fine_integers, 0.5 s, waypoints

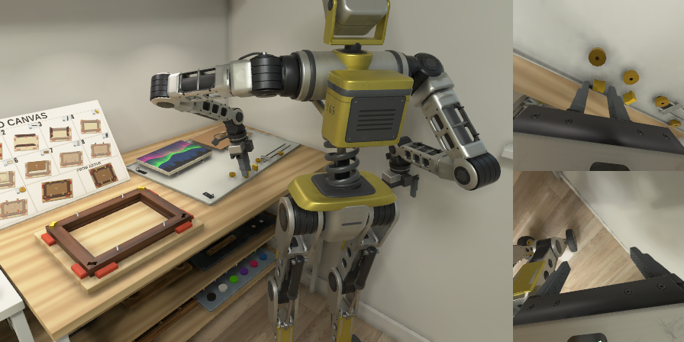R 113 -307 -16, -1 -20 -98, 11 -97 20, 110. L 317 209 33, -12 -23 -97, 89 -46 0, 33. Base. Camera -822 446 637, 86 -21 -46, -22 -98 4
11286,-30743,-1558,29362,1563,-376,11000,31722,20924,3277,25539,15475,-3350,3310,0,0,0

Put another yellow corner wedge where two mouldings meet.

11358,-30728,-1552,29358,1581,-360,11000,31721,20923,3979,25491,15615,-3310,10,0,-5,-3
